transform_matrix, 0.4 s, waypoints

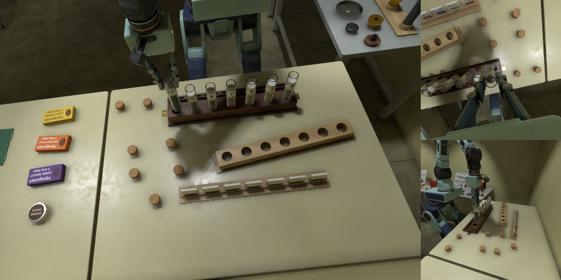R 416 -193 213, 1 1 -100, 1 -100 -1, 29. Base. Camera 868 -79 728, -44 -3 -90, 10 99 -8
matrix: 1.000 0.006 0.007 0.416 0.005 -1.000 0.011 -0.193 0.007 -0.011 -1.000 0.213; gripper: 0.029
base: 0.000 0.000 0.000

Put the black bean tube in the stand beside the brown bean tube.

matrix: 1.000 0.001 -0.002 0.404 0.001 -1.000 0.001 -0.203 -0.002 -0.001 -1.000 0.198; gripper: 0.000
